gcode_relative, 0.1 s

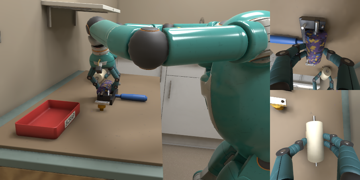R 623 -115 52, 21 42 -88, 95 10 28, 41, tips 0 -29 145, 12 28 146, -12 30 146. L 523 112 60, -3 -35 -94, 99 12 -8, 41, tips 0 29 145, 12 -30 146, -12 -28 146. Base. Camera 254 934 309, 17 -94 -29, -98 -20 7

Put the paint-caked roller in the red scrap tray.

T1 G91 G1 X-1.2 Y2.0 Z5.4 A0.0 B-0.8 C0.0 S25.9
T2 G91 G1 X-0.6 Y0.5 Z8.2 A0.0 B0.0 C0.0 S26.0
